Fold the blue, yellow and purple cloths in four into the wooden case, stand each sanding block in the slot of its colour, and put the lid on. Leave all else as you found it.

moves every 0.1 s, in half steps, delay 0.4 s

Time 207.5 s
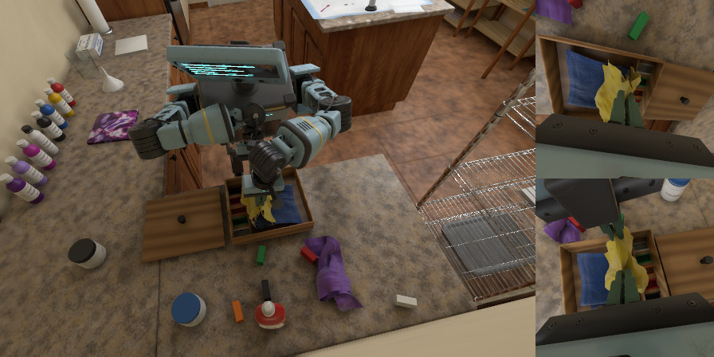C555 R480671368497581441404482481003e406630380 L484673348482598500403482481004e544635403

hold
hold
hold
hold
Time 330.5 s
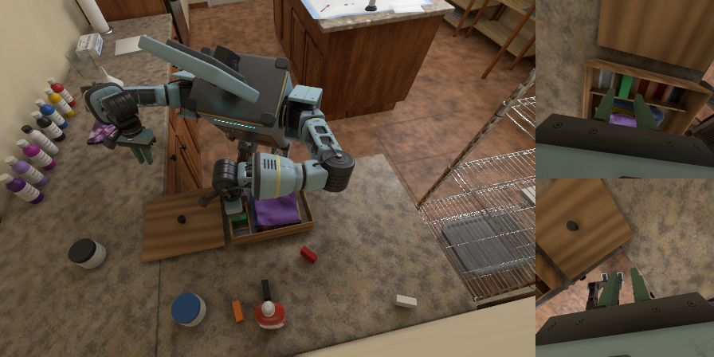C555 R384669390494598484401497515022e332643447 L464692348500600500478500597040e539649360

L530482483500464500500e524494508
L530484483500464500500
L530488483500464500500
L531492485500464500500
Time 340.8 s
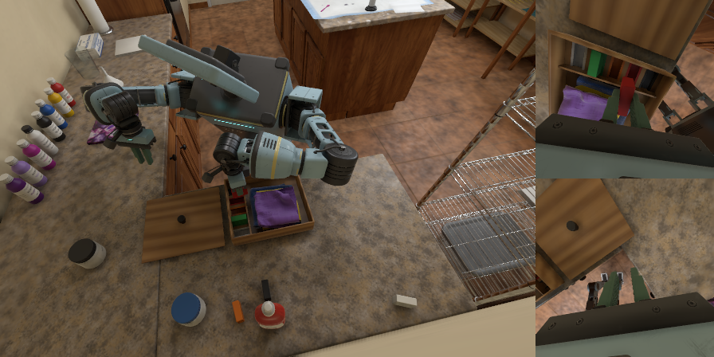C555 R384669390494598484401497515022e332643447 L463687369500600500472500596019e540643361

hold
hold
hold
L497500498
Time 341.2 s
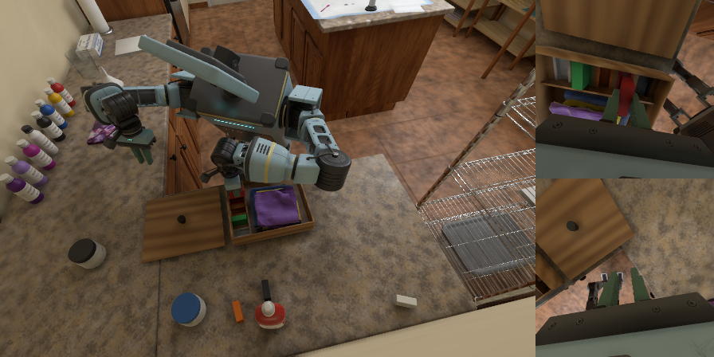C555 R384669390494598484401497515022e332643447 L460696371500600500481500598019e536647360

L494502495
L494504495
L495506496
L497510498
L498512499
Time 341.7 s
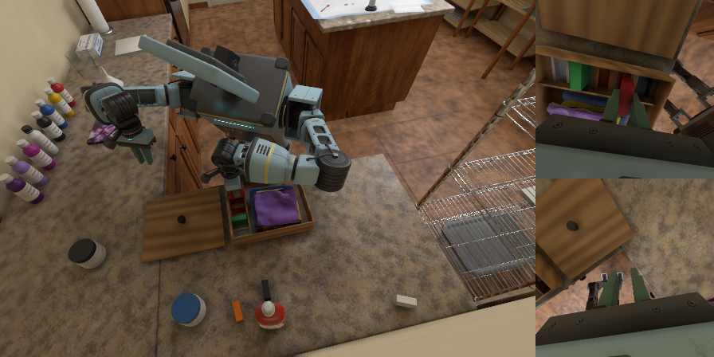C555 R384669390494598484401497515022e332643447 L460696371500600500481500598019e536648359

L500500500
hold
hold
hold
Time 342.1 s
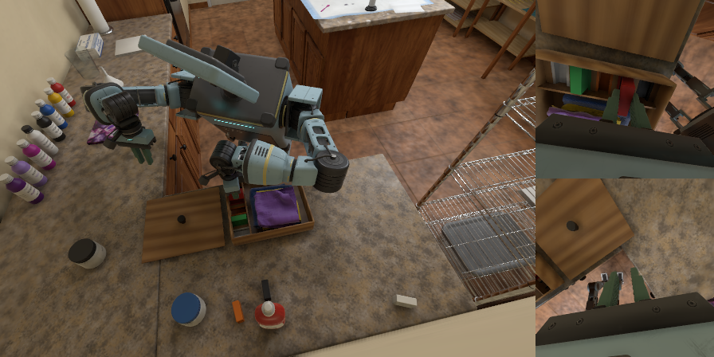C555 R384669390494598484401497515022e332643447 L459697371500600500481500598019e535648359

hold
hold
L498500499
L497500498
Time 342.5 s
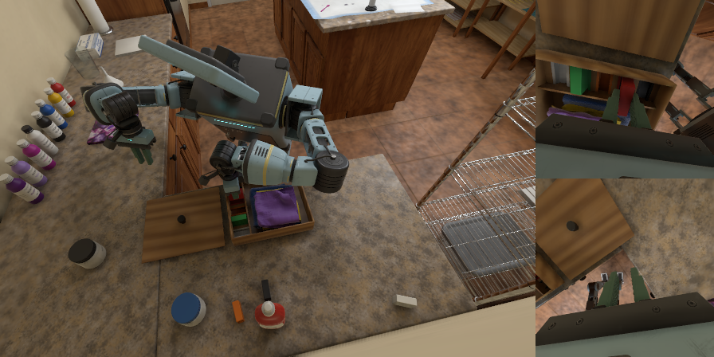C555 R384669390494598484401497515022e332643447 L459697371500600500481500598019e535649359

L497500498
L498504499
L500510500
L500512500
L500510500
L500510500
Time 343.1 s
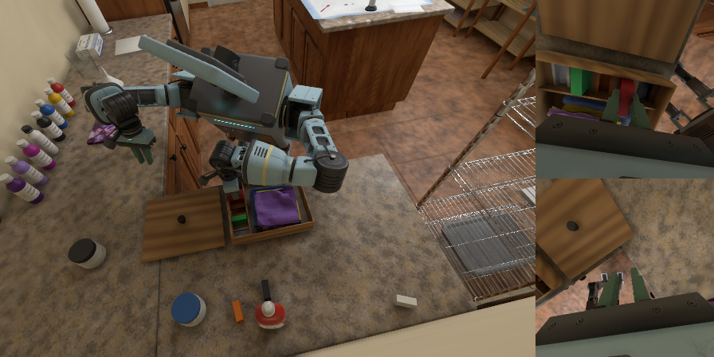C555 R384669390494598484401497515022e332643447 L459697370500600500481500598019e534649359

L500512500
L500512500
L500510500
L500510500
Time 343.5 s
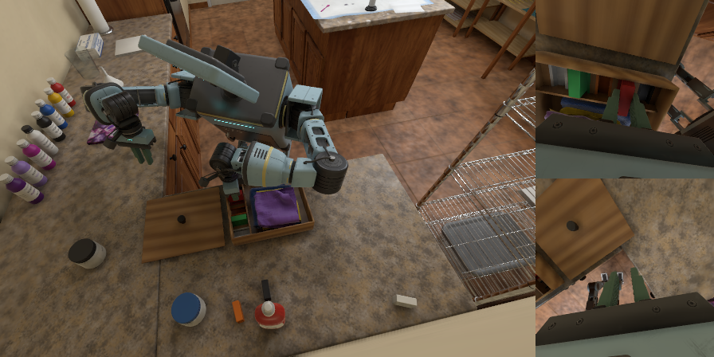C555 R384669390494598484401497515022e332643447 L458699370500600500481500598019e534650359

L500510500
L500510500
L500512500
L500512500
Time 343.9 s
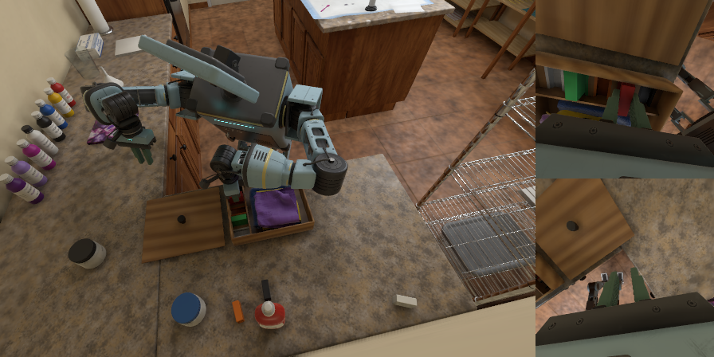C555 R384669390494598484401497515022e332643447 L458702370500600500481500598019e534651358

L500510500
L500510500
L500508500
L500500500
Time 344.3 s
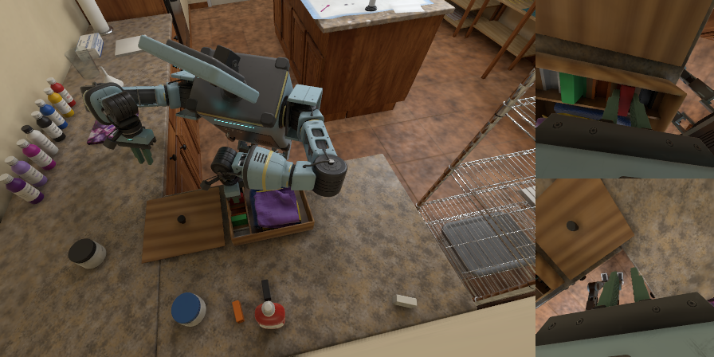C555 R384669390494598484401497515022e332643447 L458704370500600500481500598019e534653358

hold
hold
hold
hold
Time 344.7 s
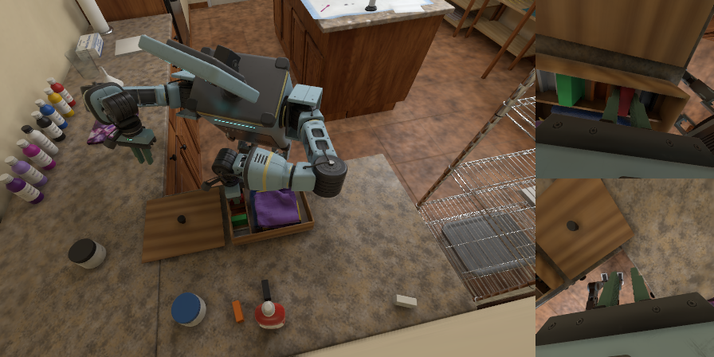C555 R384669390494598484401497515022e332643447 L458705370499600499481500598019e534653358

hold
L500500500500500500510
L500500500500500500508
hold
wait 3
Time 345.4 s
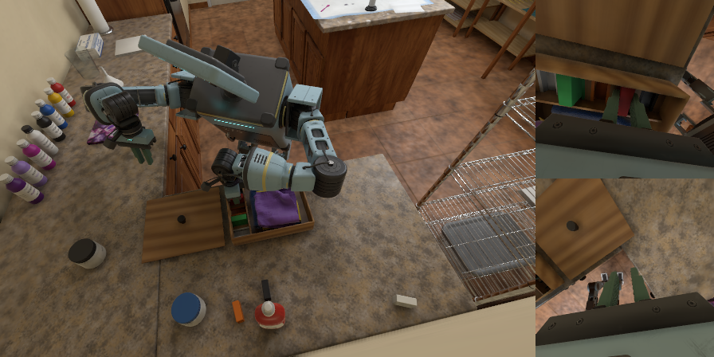C555 R384669390494598484401497515022e332643447 L458705370500600500481500598024e534653358

L500484500
L500466500
L500460500
L500462500
L500460500
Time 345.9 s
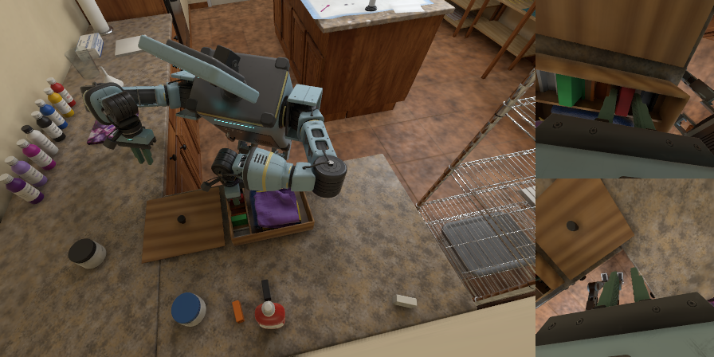C555 R384669390494598484401497515022e332643447 L459705370500600500481500598027e534653358

L500464500
L500478500
hold
hold
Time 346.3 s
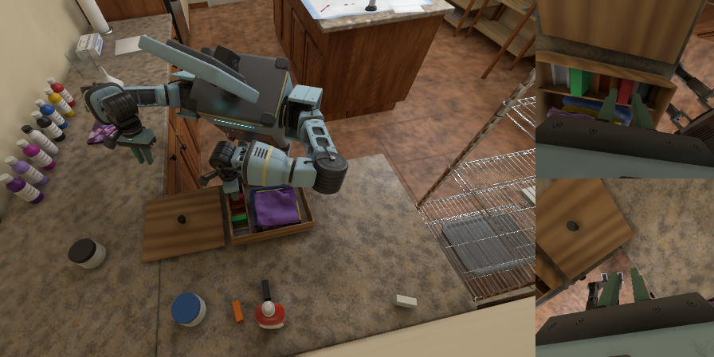C555 R384669390494598484401497515022e332643447 L458696370500600500481500598027e534650359

hold
L506494489500494500513
L514486478500486503500
L522478464499476504500
L526474452498470503500
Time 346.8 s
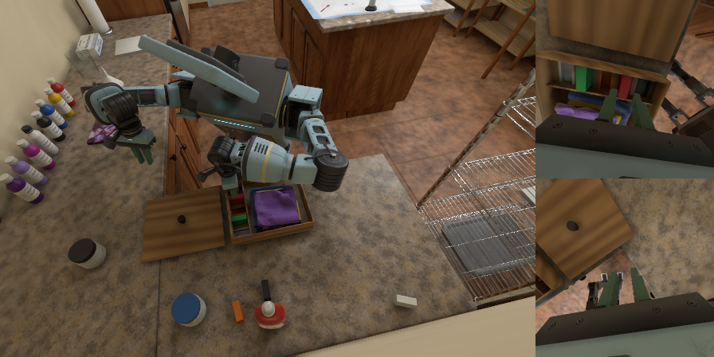C555 R384669390494598484401497515022e332643447 L458692370500600500481500598027e534647359

L526478447498466503500e534486511
L522486449496466505500
L520490450496468505500
L519494447495468504500
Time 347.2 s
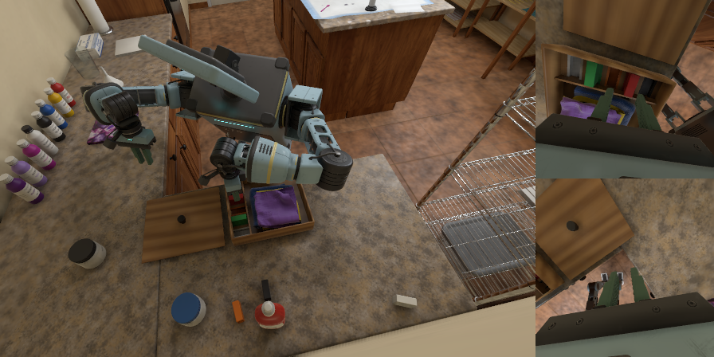C555 R384669390494598484401497515022e332643447 L461689366498600500471500596040e538647360

L518496449495468504500
L518496449495466506500
L518496449495466506500
L519496447495468504500
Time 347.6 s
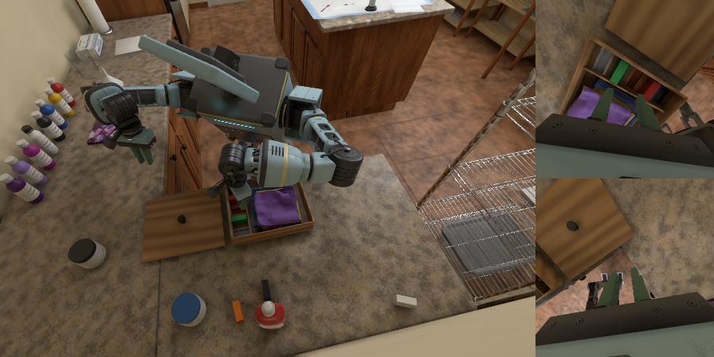C555 R384669390494598484401497515022e332643447 L467686354495600497447500585040e544645362

L518496449495468504500
L518498449494468505500
L518502446495468504500
L519504444493468502500e503496502
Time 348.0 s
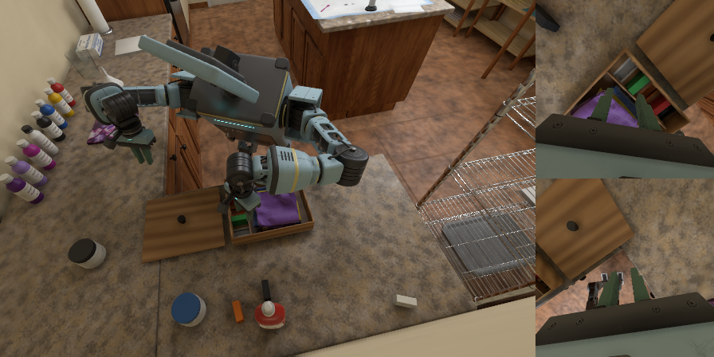C555 R384669390494598484401497515022e332643447 L471685343493599492427500569040e548646363

L516504445494468501500
L516504445494466501500
L516508445493466502500
L518508446493468502500
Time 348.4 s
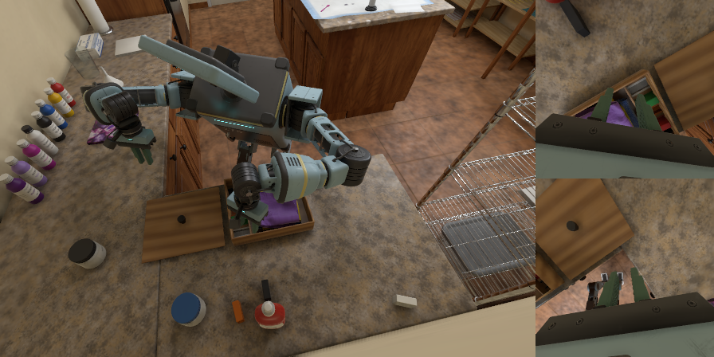C555 R384669390494598484401497515022e332643447 L475684331493599486413500549040e550647363

L519506444493468500500
L517508443493468500500
L516512445494468501500
L517518440494470501500e484504495
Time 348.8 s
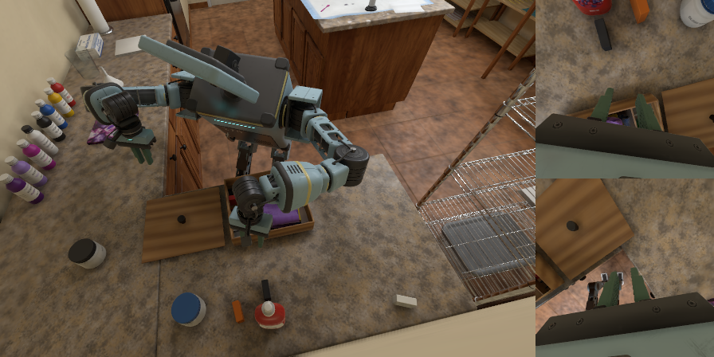C555 R384669390494598484401497515022e332643447 L479686319496598480403501525040e549647363

L517526433494476501500e474508491
L517530430496482499500e472514491
L513528442497486500500e473512493
L508518459497490500500e479510495
